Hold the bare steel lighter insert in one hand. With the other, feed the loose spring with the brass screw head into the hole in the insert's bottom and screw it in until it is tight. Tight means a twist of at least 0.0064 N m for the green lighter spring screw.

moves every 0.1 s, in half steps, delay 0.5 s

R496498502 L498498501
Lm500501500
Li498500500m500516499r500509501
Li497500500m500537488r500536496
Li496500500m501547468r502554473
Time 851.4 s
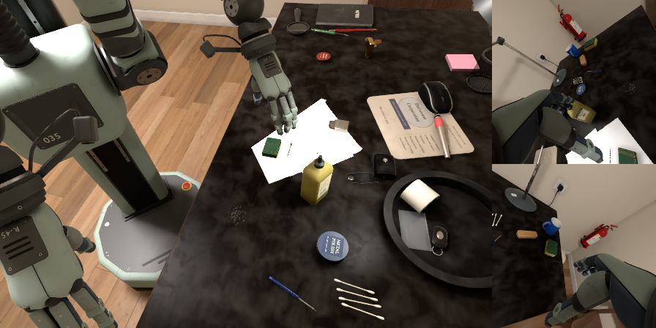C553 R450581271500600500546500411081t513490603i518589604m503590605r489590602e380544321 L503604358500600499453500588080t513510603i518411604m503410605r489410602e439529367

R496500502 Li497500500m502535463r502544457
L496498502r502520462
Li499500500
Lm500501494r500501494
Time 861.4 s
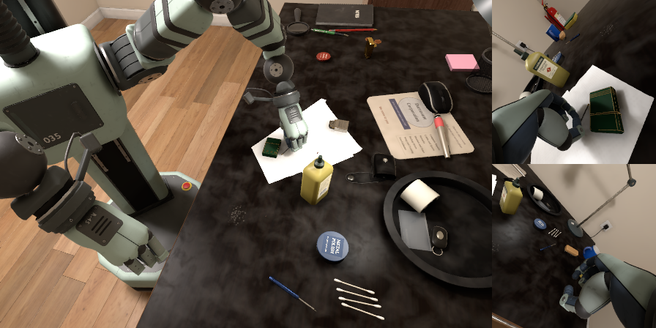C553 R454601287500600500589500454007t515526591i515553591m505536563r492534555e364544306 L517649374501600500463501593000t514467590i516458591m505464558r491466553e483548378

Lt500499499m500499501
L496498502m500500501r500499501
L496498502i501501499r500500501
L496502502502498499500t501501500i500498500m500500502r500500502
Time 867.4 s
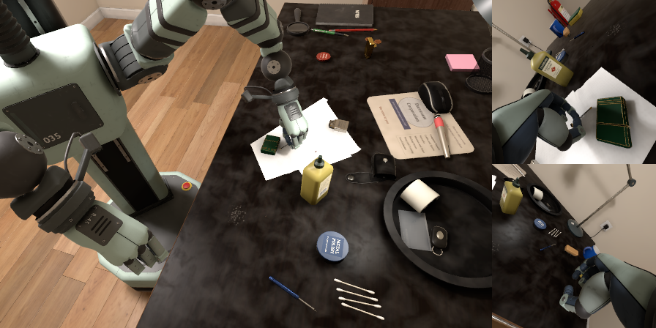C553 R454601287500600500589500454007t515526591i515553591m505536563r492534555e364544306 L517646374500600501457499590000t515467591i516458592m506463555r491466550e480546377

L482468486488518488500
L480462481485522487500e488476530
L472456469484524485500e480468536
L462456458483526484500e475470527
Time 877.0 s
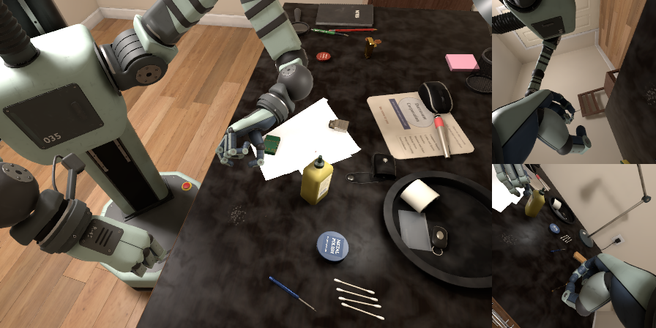C553 R452605287500600500597500475000t515531590i516545592m505538552r491536547e360547300 L491615336492558419595530512017t514482591i514441592m505464563r491466555e488550411

L557510550524478509500t500505501i500495500
L559510550524478509500t500503501i500497500
L561510549524476509500t499506503i499495501
L560510547524476509500t499503502i499497500
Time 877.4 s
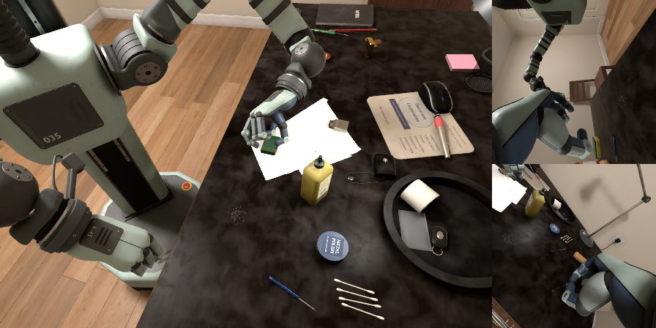C553 R452605287500600500597500475000t515531590i516545592m505538552r491536547e360547300 L505618350501572431588533535024t513487591i513437592m505464563r491466555e487549415

L562510546527476510500t500506506i500494504
L562510546524476509500t500504504i500497502
L556510544524476509500t500505506i500495506e517528499
L552510540524476509500i500498503e519528493
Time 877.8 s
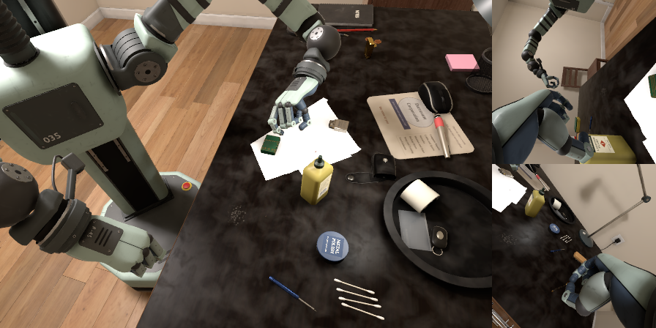C553 R452605287500600500597500475000t515531590i516545592m505538552r491536547e360547300 L518621361506584446578530555031t513491592i513432592m505464562r491466555e488552419

L548512535524476509500t500504505i500495506e516526497
L545514534524476509500i500498503e518530496
L550524540524478509500t502503504i500496506e522546500
L554534545522480509500t500502502i500499502e524564509
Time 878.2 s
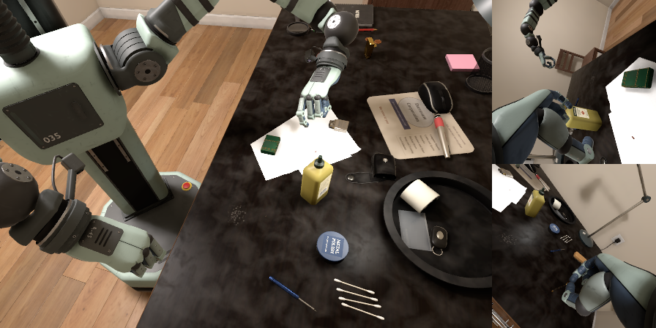C553 R452605287500600500597500475000t515531590i516545592m505538552r491536547e360547300 L532624372508593464564523574040t512497598i513426596m505464562r491466555e491557422

L546538540519480508500t500504501i500496503e520556504
L529534528518482505500i500498502e516536492
L517524518515486504500t500505499i500495501e508518489
L510518513511490504500t500505499i501494499e506516493
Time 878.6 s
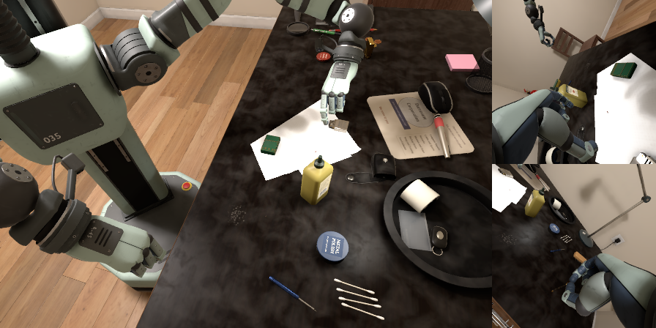C553 R452605287500600500597500475000t515531590i516545592m505538552r491536547e360547300 L543628381505598483548512587047t513502603i512421602m505464562r491466555e495565421

L503510507
L500502504502498499500
Lt500501500
hold
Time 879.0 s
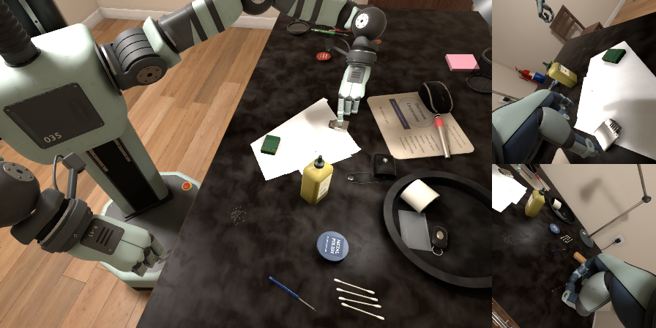C553 R453605287500600500597500475000t515531590i516545592m505538552r491536547e360547300 L551636388501600497535502594053t513506604i512416605m505464562r491466555e498573421

hold
L496498500
hold
hold
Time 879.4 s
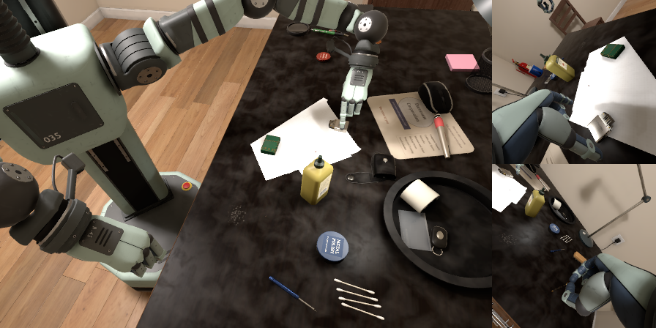C553 R452605287500600500597500475000t515531590i516545592m505538552r491536547e360547300 L552638389500600500533500594060t513510603i513411604m505464562r491466555e499574421

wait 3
Lm500500502
Li503499500m499497517
Li505499500m499481534
Li506500500m499460538
Lm501457525
Lm501464509
Lm501480500
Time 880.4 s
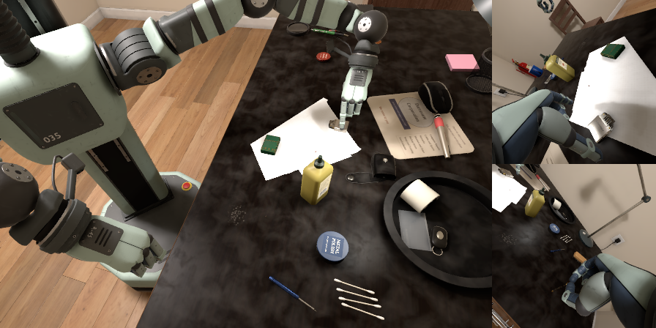C553 R452605287500600500597500475000t515531590i516545592m505538552r491536547e360547300 L552638389500600500533500594060t513510603i513411604m505464564r491466555e498574421

Lm500491499
Lt500499500i500505501m500501499
L496500502500502500500t500496501i500510501m500507500
L495504504t500492501i500512501m500510500
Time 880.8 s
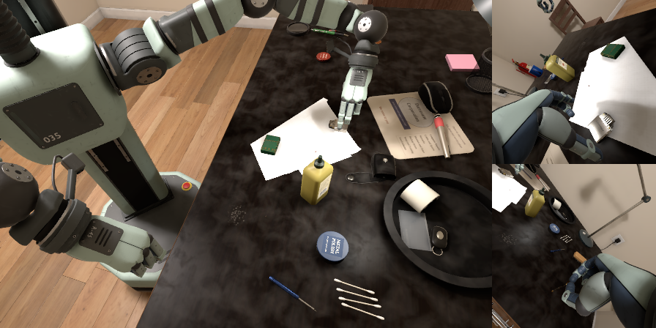C553 R452605287500600500597500475000t515531590i516545592m505538552r491536547e360547300 L552638389500600500533500594080t513511603i519411604m505424606r491466555e498574421

L496510506500502500500t500490501i500512501m500511501
L494514507500504500500t500489500i500506500m500511500
L494516510t500489500i500505500m500505500
L494516510500504500500t500496500i500503500m500505500
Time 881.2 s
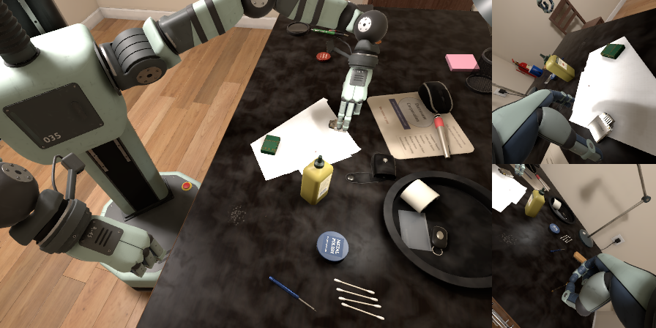C553 R452605287500600500597500475000t515531590i516545592m505538552r491536547e360547300 L552638389500600500533500594080t513510603i520414604m505413605r491466555e499574421

L494516507t500499500i500501500m501500500
L495516504t500493500i500504500m500504500
L495516503t500499500i500501500m500501500
L496516502t500498500i500501500m500502500
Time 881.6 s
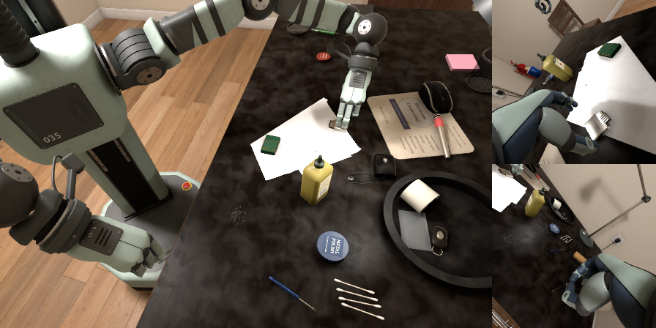C553 R452605287500600500597500475000t515531590i516545592m505538552r491536547e360547300 L552641390500600500535500593058t513498604i520427605m505426605r491466555e499576421

L496512502i500499500m500499500
L496508502
hold
hold
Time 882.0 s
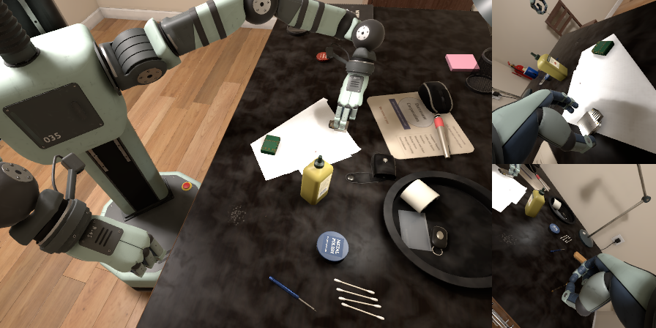C553 R452605287500600500597500475000t515531590i516545592m505538552r491536547e360547300 L552645392500600500537500593049t513492605i520430605m505429605r491466555e499578421

hold
hold
hold
L496496500
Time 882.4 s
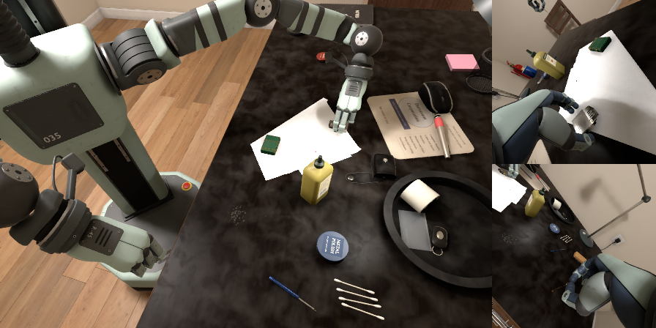C553 R452605287500600500597500475000t515531590i516545592m505538552r491536547e360547300 L552648392500600500537500593049t513492605i520430605m505429605r491466555e500580421

L494496501
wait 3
Rt500504498i501494496
L496500500
L496502500
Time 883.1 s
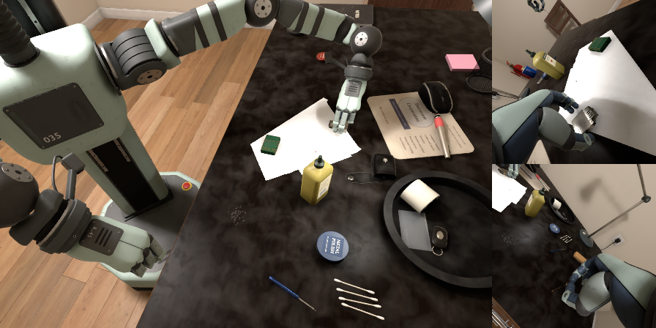C553 R452605287500600500597500475000t515531590i516545592m505538552r491536547e360547300 L551647392500600500537500593050t513492605i520430605m505429605r491466555e500579421

hold
L496500502
L496502502
hold
L497500499
